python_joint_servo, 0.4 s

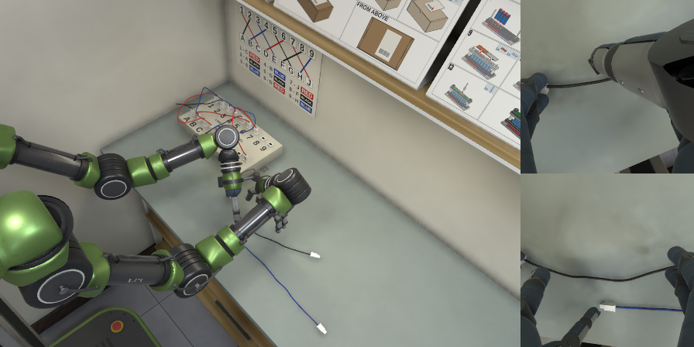R joints 4 34 75 51 -108 99, 651 -156 57, -1 14 -99, 7 -99 -14, 122, tips 0 -70 146, 12 69 147, -12 69 146. L joints -20 38 63 49 -106 91, 602 -69 33, -7 -11 -99, -51 -85 13, 122, tips 0 70 146, 12 -68 147, -12 -69 146. Torso joints 544. Base. Camera 91 -786 1218, 43 49 -76, 76 -65 0
right.servo_j([0.061, 0.590, 1.309, 0.886, -1.884, 1.734])
right.gripper.move(0.122)
right.move_thumb(0.000, -0.070, 0.146)
right.move_index(0.012, 0.069, 0.147)
right.move_middle(-0.012, 0.069, 0.146)
left.servo_j([-0.344, 0.670, 1.100, 0.853, -1.847, 1.590])
left.gripper.move(0.122)
left.move_thumb(0.000, 0.070, 0.146)
left.move_index(0.012, -0.068, 0.147)
left.move_middle(-0.012, -0.069, 0.146)
torso.move(0.544)
base.move(0.000, 0.000, 0.000)

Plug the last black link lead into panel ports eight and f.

right.gripper.move(0.123)
left.servo_j([-0.337, 0.666, 1.099, 0.863, -1.848, 1.585])
left.gripper.move(0.121)
left.move_thumb(0.000, 0.069, 0.146)
left.move_middle(-0.012, -0.068, 0.147)
